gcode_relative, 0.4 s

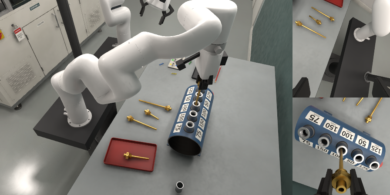R 627 -268 309, 0 0 -100, -38 92 0, 26. L 346 24 372, -22 -56 -80, -88 -24 41, 89. Camera 594 -856 818, -20 65 -73, 95 30 0

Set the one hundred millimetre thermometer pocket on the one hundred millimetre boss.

T1 G91 G1 X0.7 Y0.8 Z-64.2 A-0.2 B-0.1 C0.0 S0.2
